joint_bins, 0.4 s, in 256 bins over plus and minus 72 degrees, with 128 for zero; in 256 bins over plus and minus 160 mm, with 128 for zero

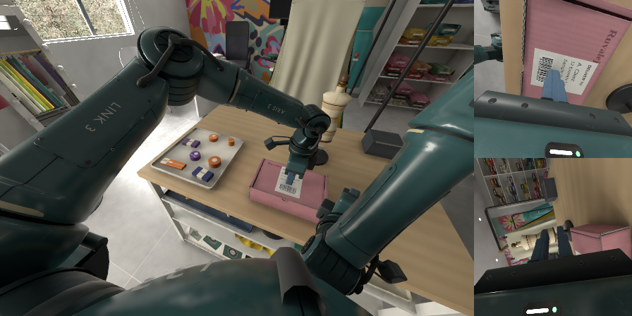R joints 122 -5 -143 141 -124 106 80, 390 -181 159, 86 -45 -25, -27 4 -96, 16. L joints 110 -4 -123 76 -59 66 -31, 467 -50 91, -1 1 -100, 99 -13 -1, 0. Torso joints 297. Base. Head 16 42. Camera 109 23 481, 71 20 -67, 27 -96 0

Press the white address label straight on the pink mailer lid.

128 128 128 128 128 128 128 38 128 128 126 136 125 123 134 1 128 128 128 128 128 128
